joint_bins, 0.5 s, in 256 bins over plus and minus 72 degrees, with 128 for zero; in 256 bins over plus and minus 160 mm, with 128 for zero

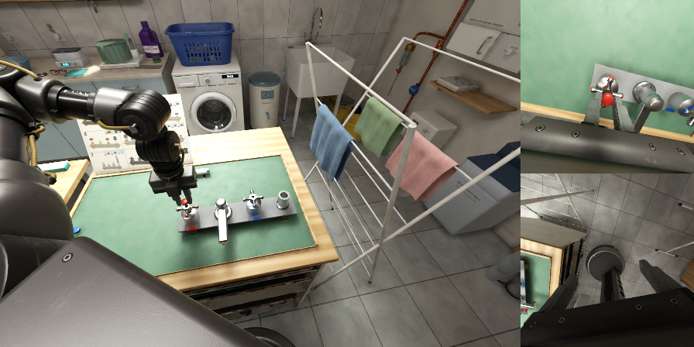R joints 159 38 -145 143 -50 29 -155, 340 -299 326, 0 0 -100, -43 -90 0, 110. L joints 112 65 -120 135 -77 -1 14, 359 396 150, 0 0 -100, 59 -81 0, 20. Torso joints 810. Base. Camera 124 34 647, 63 29 -72, 42 -91 0

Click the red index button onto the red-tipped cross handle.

128 128 128 128 128 128 128 255 127 128 128 128 129 127 128 0 128 128 128 128
